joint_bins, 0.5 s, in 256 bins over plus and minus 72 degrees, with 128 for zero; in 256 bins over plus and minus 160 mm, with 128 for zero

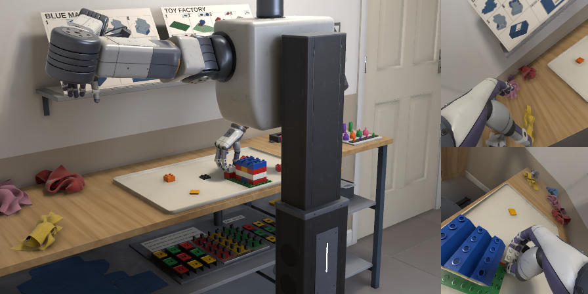R joints 52 49 -81 89 101 -49 -66, 477 -174 52, 0 0 -100, 0 100 0, 25, tips 15 25 124, 25 64 126, 5 66 125, -10 43 56, -22 41 51. L joints 67 106 -51 137 85 -66 37, 379 381 397, 0 0 -100, -100 0 0, 96, tips 15 12 123, 21 -106 124, 4 -106 125, -13 -107 122, -28 -104 102. Torso joints 786. Base. Camera -1052 956 658, 78 -56 -27, -59 -81 -3

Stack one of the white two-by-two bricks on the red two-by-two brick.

128 128 128 128 128 128 128 27 128 128 128 128 128 128 128 128 128 128 128 128 128 128 128 128 128 128 128 128 128 128 255 128 128 128 128 128 128 128 128 128 128 128 128 128 128 128 128 128 128 128
